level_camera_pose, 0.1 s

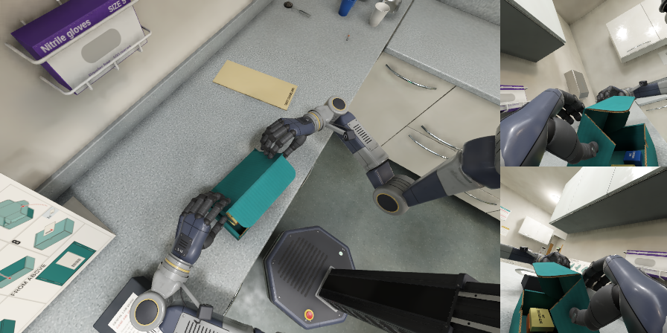R 103 542 271, -60 52 -61, -57 -81 -13, 44, tips 15 17 125, 21 76 126, 4 76 125, -13 77 122, -28 78 109. L -31 540 119, 53 52 67, -6 81 -58, 45, tips 15 -16 125, 22 -76 126, 4 -76 125, -13 -77 121, -27 -79 109. Base. Camera 694, 6 91 40, 100 -6 0
R526635318440552439443419487044t500500500i500500500m500500500r500500500l500500500 L492635280553552567494581442045t500500500i500500500m500500500r500500500l500500500 B500500500

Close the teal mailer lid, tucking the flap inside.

R526636318440552439443419487043t501500500 L493636279553552567494581442044t501499500i499501499m500499500l500499500
